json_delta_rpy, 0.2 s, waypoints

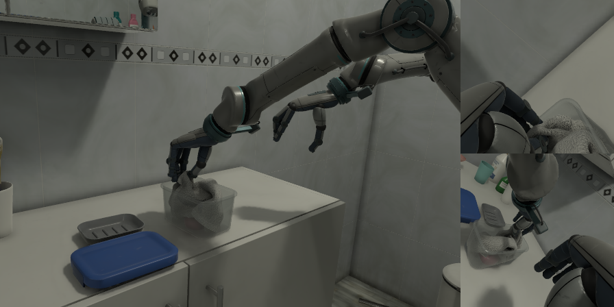R 522 107 995, 18 11 -98, 82 53 21, 70, tips 15 5 122, 21 90 123, 4 90 123, -13 91 120, -28 91 104. L 689 286 900, 10 16 -98, -99 -4 -11, 1, tips 16 -48 120, 21 -67 122, 4 -62 123, -13 -60 120, -27 -61 108. Camera 107 865 1167, 60 -76 -24, -77 -63 6

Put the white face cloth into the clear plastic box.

{"right": {"position": {"x": 0.3, "y": 0.1, "z": -0.2}, "thumb": {"thumb_x": 0.1, "thumb_y": -0.4, "thumb_z": 0.3}, "index": {"index_x": -0.1, "index_y": 0.2, "index_z": 0.2}, "middle": {"middle_x": 0.1, "middle_y": 0.0, "middle_z": -0.2}, "ring": {"ring_x": 0.0, "ring_y": 0.2, "ring_z": 0.0}, "little": {"little_x": 0.1, "little_y": 0.1, "little_z": -0.3}}, "left": {"position": {"x": -3.2, "y": -9.7, "z": -29.9}, "rotation": {"roll": -3.7, "pitch": 1.4, "yaw": -4.2}, "grip": 0.00, "thumb": {"thumb_x": 3.1, "thumb_y": -21.4, "thumb_z": -13.1}, "index": {"index_x": -0.2, "index_y": 10.8, "index_z": -2.9}, "middle": {"middle_x": 0.5, "middle_y": 8.5, "middle_z": -3.5}, "ring": {"ring_x": 0.0, "ring_y": -0.6, "ring_z": 0.0}, "little": {"little_x": 0.2, "little_y": -0.9, "little_z": 0.3}}}
